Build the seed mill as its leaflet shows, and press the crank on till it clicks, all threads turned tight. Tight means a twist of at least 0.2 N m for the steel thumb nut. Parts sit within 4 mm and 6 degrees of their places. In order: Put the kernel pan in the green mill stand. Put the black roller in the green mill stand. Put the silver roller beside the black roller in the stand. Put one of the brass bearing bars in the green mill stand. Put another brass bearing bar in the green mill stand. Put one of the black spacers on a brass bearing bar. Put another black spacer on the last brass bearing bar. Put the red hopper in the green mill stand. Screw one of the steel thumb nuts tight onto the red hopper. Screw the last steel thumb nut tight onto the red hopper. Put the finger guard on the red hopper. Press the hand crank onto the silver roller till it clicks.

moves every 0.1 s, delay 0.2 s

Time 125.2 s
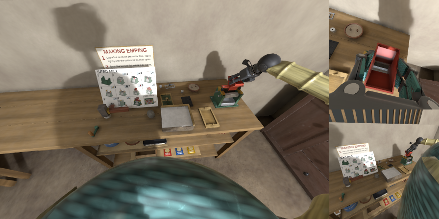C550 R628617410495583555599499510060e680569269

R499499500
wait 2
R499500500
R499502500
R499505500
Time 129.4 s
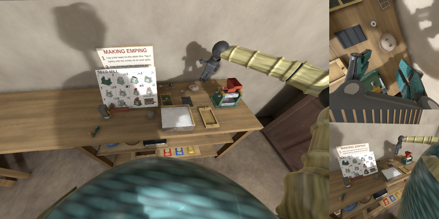C550 R577621428499595531552474581074e652561313

R467529511495484495500
R468527510493484496500
R468526510492484497500e467513526
R470525510491485497500e465515525
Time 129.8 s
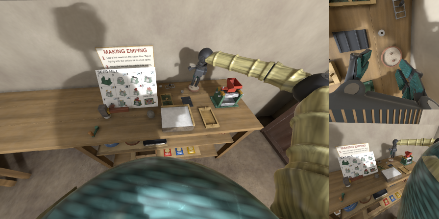C550 R563634433499597524528477593074e640565325

R472524509490486497500e464516524
R475521508490487498500e466513523
R479517507492490499500
R484515505494492499500
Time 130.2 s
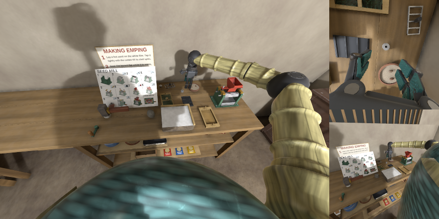C550 R550644437499600509505491599074e624571336

R489508504496494499500
R493505502498497499500
R496503501499499499500
R499501500
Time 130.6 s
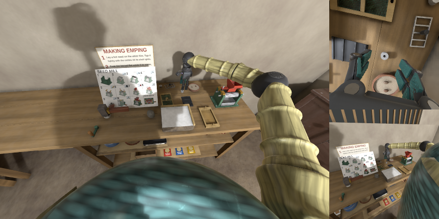C550 R543649439500600500494500600074e613574342

hold
hold
R499502500500500500470
R499506500
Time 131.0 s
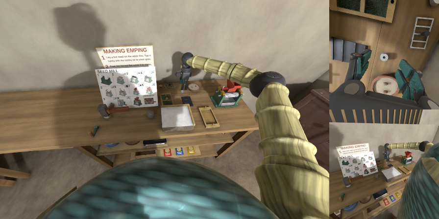C550 R543650440500600500494500600074e611574343

R500511500
R500514500
R500517500
R499517500
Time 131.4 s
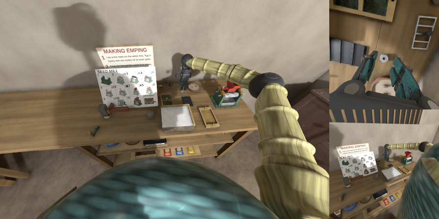C550 R543653440500600499494501600044e611575343

R499514500
R500511500501500500500
R500508500
R500505500
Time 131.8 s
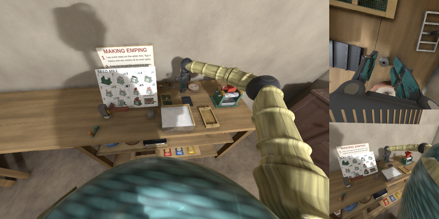C550 R543660440500600500493500600044e610579343

R500502500
hold
hold
hold
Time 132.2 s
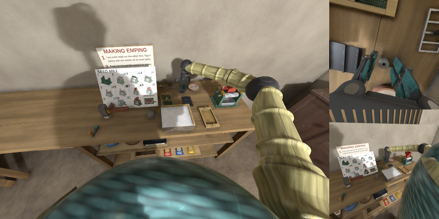C550 R543662440501600500493500600044e610580343

R500500500500500500460
R500500500500500500460
R500499500500500500460
hold
hold
R499500499500500500461
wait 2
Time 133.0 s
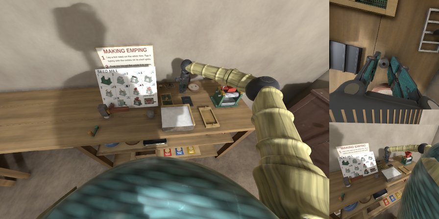C550 R543662440500600500493500600022e610580343

R500500500
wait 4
R501501500
hold
hold
hold
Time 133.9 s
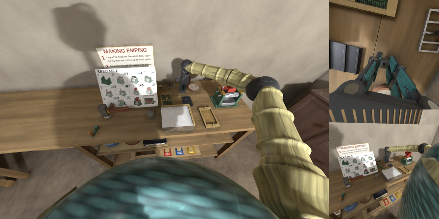C550 R543662440500600500493500600022e610580343

R500497500
R500492500
R502483499501499500500
R505477498502498500500
R511471497504496500500
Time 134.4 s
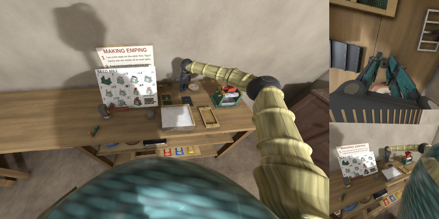C550 R543660440500600500493500600022e610579343

R519468496506494499500
R526466494508492499500e533483482
R531464493510490498500e539482476
R535465491512489497500e542482472
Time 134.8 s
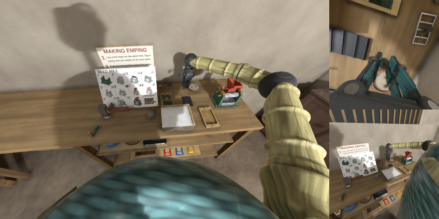C550 R550647438501600508486492599022e618572340

R538465491513488496500
R540466491512487495500
R540465491510487495500
R539466490508488494500
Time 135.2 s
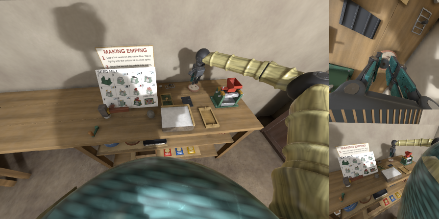C550 R566632435503596527468475592022e636565328

R540465490506488493500
R541467490503488492500e524489473
R542471490501488492500
R545477489499488491500
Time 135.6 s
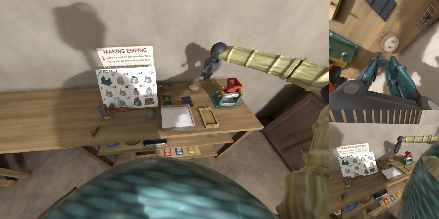C550 R583617431505592538449470580022e650557314

R547482488498487491500
R546488489496487492500
R545494489493487494500e513500482
R543497489490487495500e510502486
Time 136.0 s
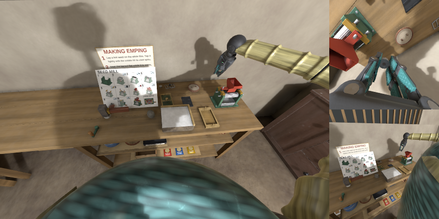C550 R603608426509592538431478569022e660554303

R542500489489487496500e507501490
R540500489488488498500e504500494
R539500489486488499500e501499498
R538500490486488500500e500501500
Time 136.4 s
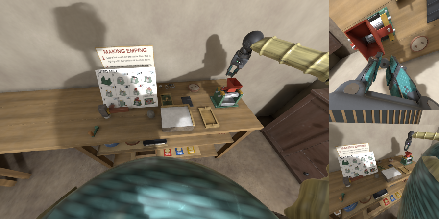C550 R622607421508596526417492556022e664554296

R536500491487488501500
R531503491488490501500
R524504493491492501500
R517504496494494501500
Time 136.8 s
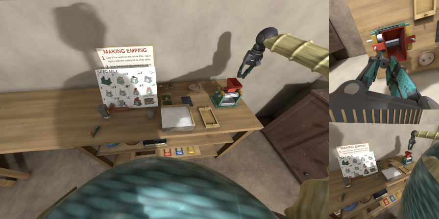C550 R639607416503600507408500540022e665554295

R511503497496496501500
R506503498497498500500
R502502499
R499501500
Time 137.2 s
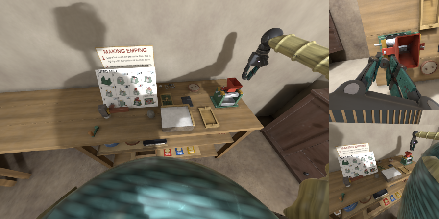C550 R646610414501600499406501533022e664555296

hold
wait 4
R499498500
hold
hold
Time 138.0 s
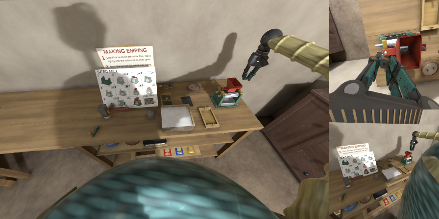C550 R646610414501600498405502533022e664555297

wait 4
R498500498
R497502496
R497505496
R497508496
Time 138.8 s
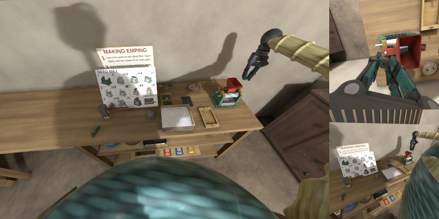C550 R646610414501600498405502533022e664555297

R497512496
R498513496
R498513498
R498512499
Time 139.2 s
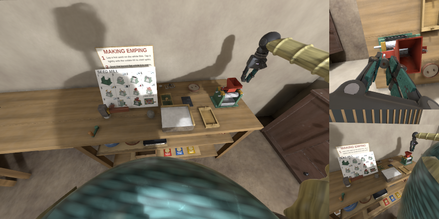C550 R645614412501600498405502532022e665556295

R499511499
R499509499
R499506500
R499504500
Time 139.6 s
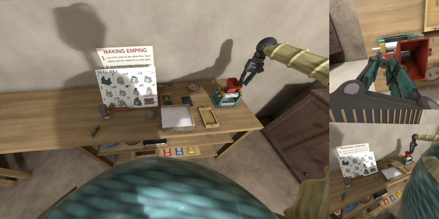C550 R645620412501600498405502533022e666558295

R499502500
R499501500
hold
hold
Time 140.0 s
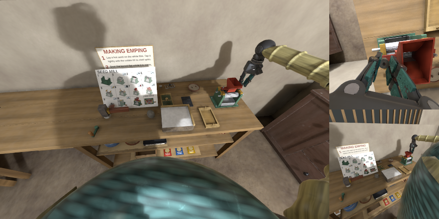C550 R645622412501600498405502533022e666559295

hold
R499500500
R499501500
R499503500
R499504500
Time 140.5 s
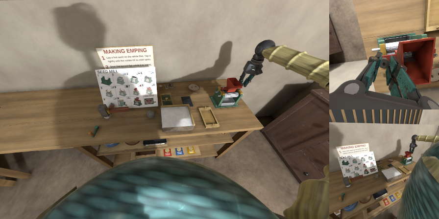C550 R645622412501600498405502533022e666559295

R499503500
R498502500
R498503500
R498504500500504500500
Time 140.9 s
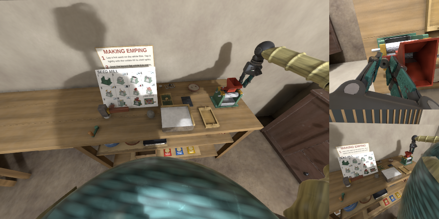C550 R645624412501600498405502533022e666560295

R498504500500521500500
R498504500500540500500e501504498
R498504500501548500500
R498504500501550500500
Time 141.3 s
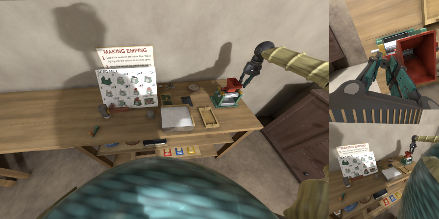C550 R645624412501600498415502552022e666559295

R498504500500551500500
R498504500500550500500
R498504500500550500500
R498504500500550500500
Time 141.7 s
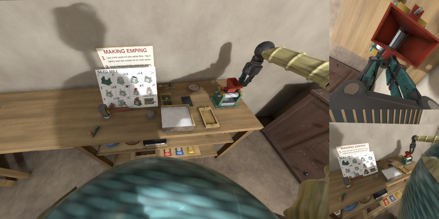C550 R645624412501600498474502596022e666559295

R498504500500551500500e500502501
R498504500500551500500
R498504500500550500500
R498504500500550499500
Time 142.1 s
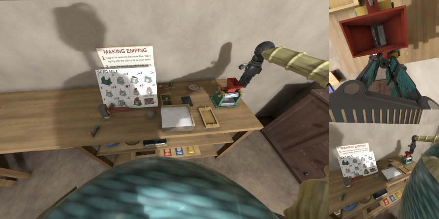C550 R645624412501600498547501588022e666558295

R498504500500550499500
R498504500500551500500e500500500
R498504500501551500500e501501499
R498504500501550499500e500499500
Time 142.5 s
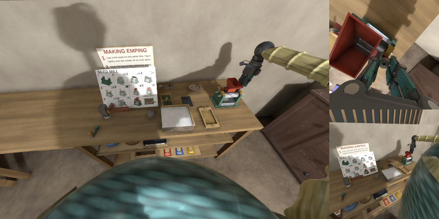C550 R645624412501600498595500533022e665556296

R498504500500550500500e500499499
R498504500500551500500e499499502
R498504500500551500500e499498502
R498504500500550500500e500499499
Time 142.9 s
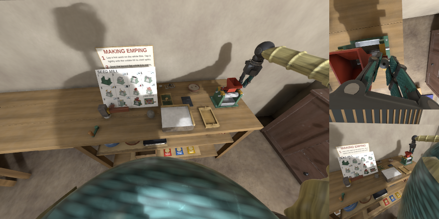C550 R645624412501600498591498459022e665556295

R498504500500550500500e500498499
R498504500500551499500e499498501
R498504500500551499500
R498504500500550500500
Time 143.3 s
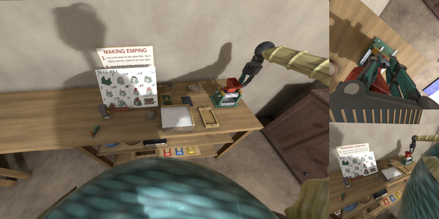C550 R645624412501600498538498407022e665554295

R498504500500550500500
R498504500500551500500e497491502
R497504500500552500500e492474503
R497505500500553499500e484456506
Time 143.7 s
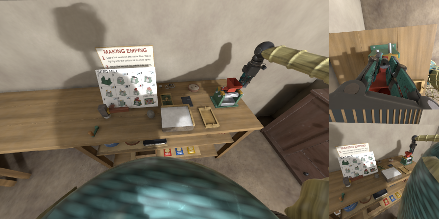C550 R645624412501600498464499407022e664552296

R498505500500541499500e483460507
R498504500499519500500
hold
hold
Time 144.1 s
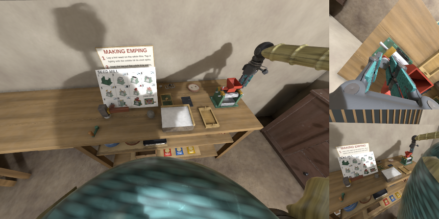C550 R646624412501600499415501448022e660538297

R498503499500500500510
R497503499500497500509
R497503499499478501500
R499500500499458501500
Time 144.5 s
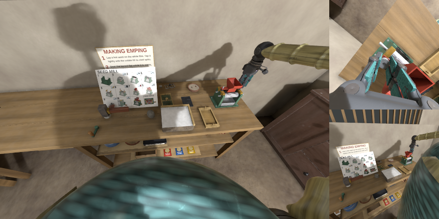C550 R645624412502600498415501448027e659537297

R498500499500449500500
R498499500500447500500e506513497
R499499500500448501500
R501500500500448501500
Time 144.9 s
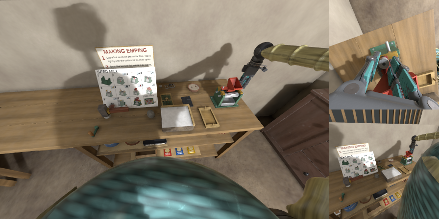C550 R645625412501600498460499408031e660539297

R500500500500448500500
R499499499500448500500
R499499499500448500500
R499500500500448501500e503508499
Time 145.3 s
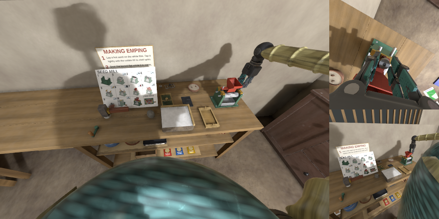C550 R645625412501600498537498407031e662543296

R500500500500448501500
R499501500500449500500
R498499500500450500500
R498499500500450500500
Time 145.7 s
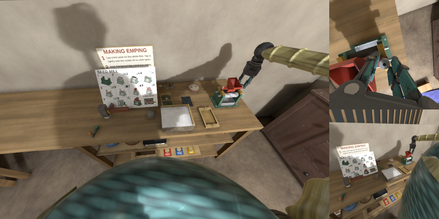C550 R645625412501600498592499461031e663546296

R499500499500450500500
R500500499499451500500e502507499
R500499500499451500500
R498500500500450501500
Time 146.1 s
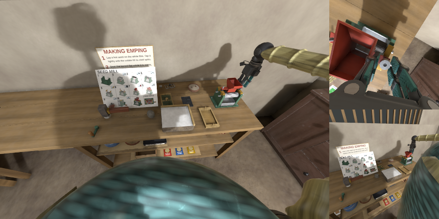C550 R645625411501600499594499535031e664548296

R498500500500450501500
R499499500500450500500
R499499500500450500500
R499499500500450500500
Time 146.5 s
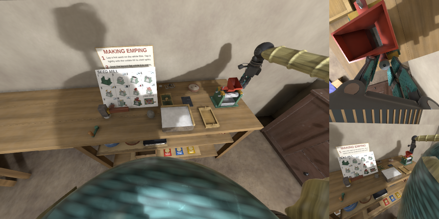C550 R645625412501600498544501590031e664551295

R499499500500450500500
R499499499499451500500e501507501
R500500499499450500500
R500501500500450501500
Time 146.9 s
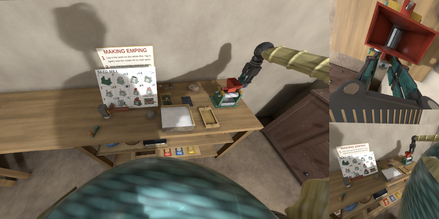C550 R645625412501600498470502596031e665552295

R500499500500450501500
R499499500500453500500
R498499500500469500500
hold
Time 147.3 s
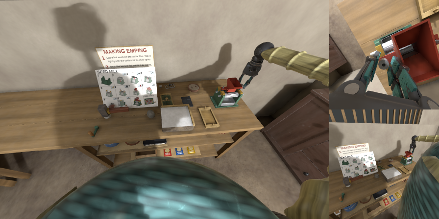C550 R645625412501600498413501549031e665554295

hold
R499500499500500499500
hold
R499500500500500500469
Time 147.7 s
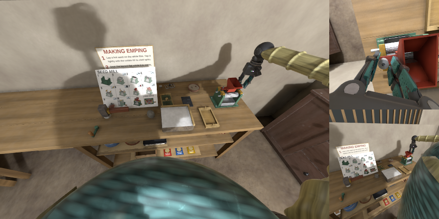C550 R645625412501600498406501533031e665555295

hold
hold
hold
R498499500500502500500
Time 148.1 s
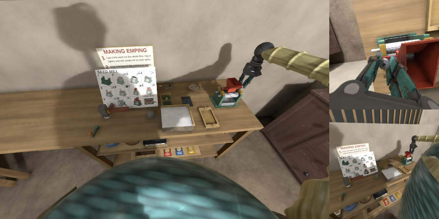C550 R645625412501600498405501533022e665555295

R498499500500519500500
R498499500500539500500
R498499500500548499500
R498499500500550499500e500500499
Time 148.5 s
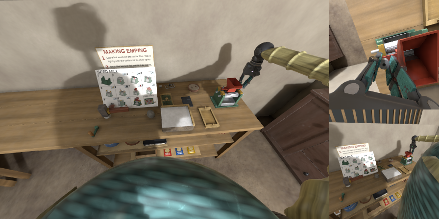C550 R645625412501600498414502550022e665554295

R498499500500551499500
R498499500500551499500
R497500500500551499500e496486501
R497500500500553499500e491470502
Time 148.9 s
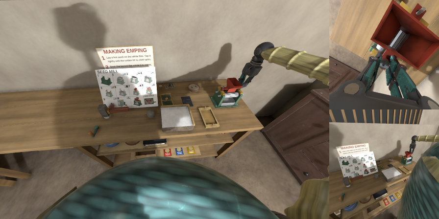C550 R645625412501600498471502596022e665554295

R497500499500554499500e485457505
R497500499500554499500e486464505
R497500499500554499500
R497500499500553499500
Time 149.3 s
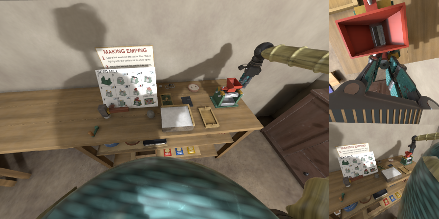C550 R645625412501600498548501588022e661542297

R497500499500553499500
R497500499500553499500
R497500499500553499500
R497500499500553499500
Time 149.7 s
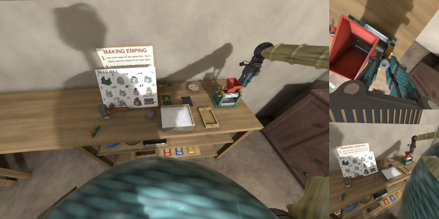C550 R645625412501600498596499527022e658536298

R497500499500553499500
R497501499500553499500
R497501499500553499500
R497501499500553499500
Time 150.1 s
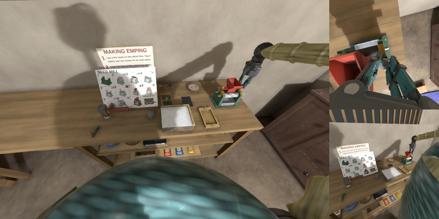C550 R645625412501600498587498450022e656532299

R497501499500553499500
R497501499500552500500e488485505
R497501499500552500500
R497501499500554499500
